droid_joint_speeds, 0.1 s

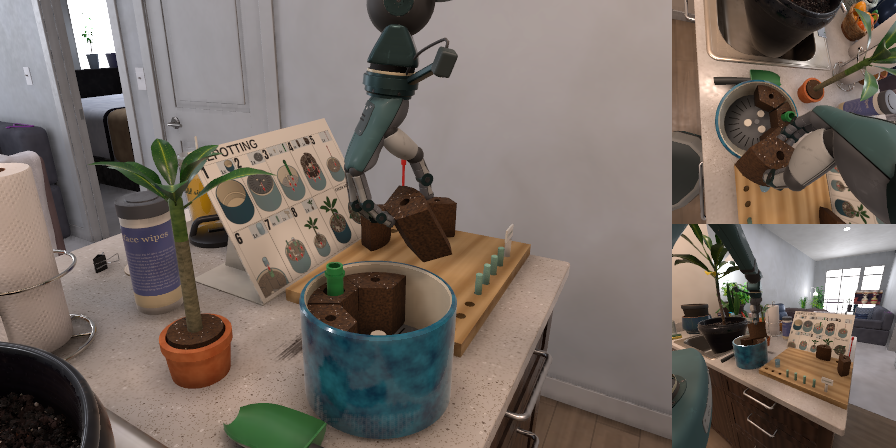R joints -50 30 91 52 -19, 389 398 1156, -15 -48 -86, 33 80 -51, 43, tips 15 17 124, 24 74 125, 7 75 125. Torso joints 790. Base. Camera -84 759 1358, 82 -45 -36, -49 -87 -3

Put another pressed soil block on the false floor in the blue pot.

[-0.13, -0.33, 0.45, -0.57, 1.43, 0.71, 0.000, 0.000, 0.000, 0.000, 0.000, 0.000, 0.000, 0.000, 0.000, 0.000, 0.000, 0.000, 0.00]
